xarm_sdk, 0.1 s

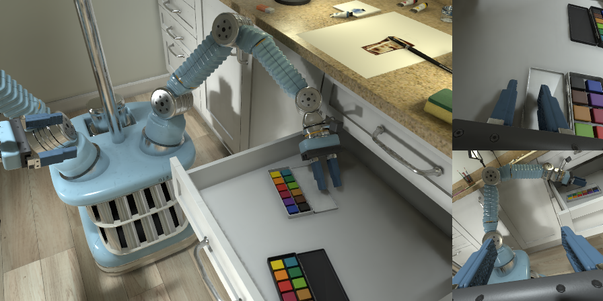R 396 -154 217, -13 97 -21, 97 7 -25, 94. L 653 413 30, 77 -17 -61, -22 -97 0, 32. Camera 1110 -116 710, -67 34 -66, 46 89 -1
right.set_servo_cartesian([396.1, -154.1, 217.3, -130.2, -70.7, 46.1])
right.set_gripper_position(850)
left.set_servo_cartesian([653.5, 413.1, 29.9, -179.7, -52.4, -13.1])
left.set_gripper_position(289)

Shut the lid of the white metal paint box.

right.set_servo_cartesian([396.2, -154.1, 217.2, -130.3, -70.8, 46.1])
left.set_servo_cartesian([652.8, 412.9, 23.1, -179.8, -52.4, -13.0])
